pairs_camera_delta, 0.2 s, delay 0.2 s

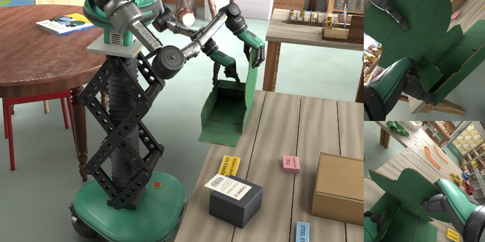R 270 -220 1882, -3 89 46, 97 14 -21, 0, tips 16 43 123, 20 54 125, 5 54 125, -12 54 121, -28 53 109. L 186 -158 2033, 16 91 39, -85 -8 53, 68, tips 16 11 123, 16 -102 124, 6 -43 74, -10 -40 66, -21 -39 60. Base. Camera 1710, 3 -88 -48

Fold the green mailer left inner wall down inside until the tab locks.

R: position x=+0 y=+6 z=+2 rotation rx=+0.4 ry=+0.1 rz=+0.6 thumb thumb_x=+5 thumb_y=+36 thumb_z=-21 index index_x=+0 index_y=-19 index_z=-10 middle middle_x=+0 middle_y=-12 middle_z=-6 ring ring_x=+1 ring_y=-6 ring_z=-3 little little_x=+3 little_y=-2 little_z=-1 | L: position x=+1 y=+9 z=+5 rotation rx=+4.5 ry=-3.1 rz=+7.4 grip=-15 thumb thumb_x=+0 thumb_y=-2 thumb_z=+1 index index_x=+1 index_y=+8 index_z=+2 middle middle_x=+0 middle_y=+0 middle_z=+0 ring ring_x=+0 ring_y=+0 ring_z=+0 little little_x=+0 little_y=+0 little_z=+0 | base forward=+0 left=+0 turn_left=+0.0
